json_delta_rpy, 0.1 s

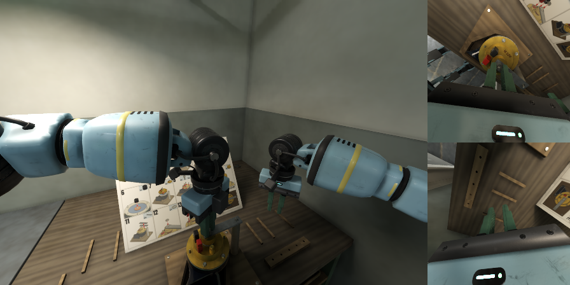R 608 -197 101, 0 0 -100, 46 89 1, 18. L 494 14 147, 0 0 -100, 80 -59 0, 12. Base. Camera 219 0 466, 94 0 -34, 0 -100 0

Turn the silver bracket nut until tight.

{"left": {"rotation": {"roll": 0.0, "pitch": 0.0, "yaw": -12.5}, "grip": 0.00}}
